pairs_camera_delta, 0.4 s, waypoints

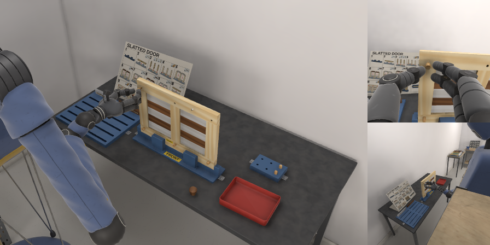R -214 -125 1785, 65 -46 60, 76 42 -51, 13, tips 0 -19 176, 15 18 178, -15 16 177. Base. Camera 1331, 0 -77 -64

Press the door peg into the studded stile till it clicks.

position x=+16 y=+2 z=-11 rotation rx=+0.7 ry=-1.1 rz=-0.7 grip=+1 thumb thumb_x=+0 thumb_y=+0 thumb_z=+0 index index_x=+0 index_y=-1 index_z=+0 middle middle_x=+0 middle_y=+2 middle_z=+1 | base forward=+0 left=+0 turn_left=+0.0
